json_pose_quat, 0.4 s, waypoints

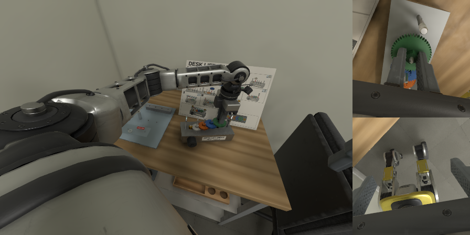R 299 -100 324, 0 0 -100, 0 -100 0, 110. L 505 188 104, 0 0 -100, -66 -75 0, 16. Base. Head 45 43. Camera 98 59 467, 52 52 -68, 71 -71 0
{"right": {"position": [0.299, -0.100, 0.324], "rotation": [0.001, -1.000, 0.000, 0.000], "gripper": 0.110}, "left": {"position": [0.505, 0.188, 0.104], "rotation": [0.002, 0.935, -0.354, -0.001], "gripper": 0.016}, "base": [0.000, 0.000, 0.000], "head": [0.786, 0.749]}

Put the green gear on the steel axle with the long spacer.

{"right": {"position": [0.300, -0.100, 0.324]}, "left": {"position": [0.504, 0.188, 0.103], "gripper": 0.026}, "head": [0.784, 0.749]}
